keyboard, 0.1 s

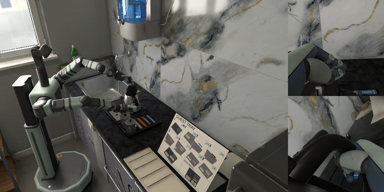R -49 989 1563, 74 0 68, 68 5 -74, 0, tips 27 68 73, 18 34 65, 3 33 53, -7 23 65. L -110 823 1583, 59 64 -49, -64 1 -77, 0, tips 12 -36 103, 21 -41 105, 4 -41 105, -8 -35 51. Base. Camera 1928, -1 50 86, 100 3 0

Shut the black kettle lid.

L> a8 f6 w15
